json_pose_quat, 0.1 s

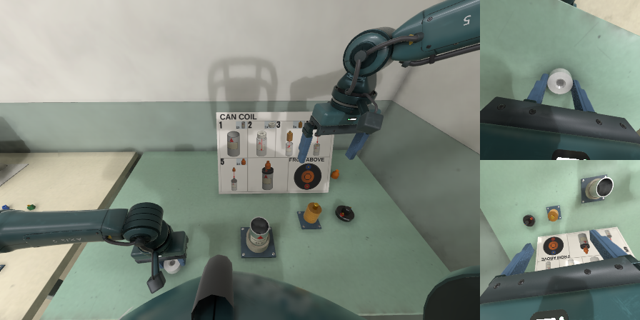R 403 -244 1080, 0 0 -100, 0 100 0, 110. L 301 157 822, -1 0 -100, 0 100 0, 45. Base. Camera 113 -9 1343, 74 -8 -67, -10 -99 0
{"right": {"position": [0.403, -0.244, 1.080], "rotation": [0.000, 0.000, 1.000, 0.000], "gripper": 0.110}, "left": {"position": [0.301, 0.157, 0.822], "rotation": [0.003, 0.001, -1.000, 0.000], "gripper": 0.045}, "base": [0.000, 0.000, 0.000]}

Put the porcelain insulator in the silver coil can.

{"left": {"position": [0.301, 0.156, 0.830], "gripper": 0.040}}
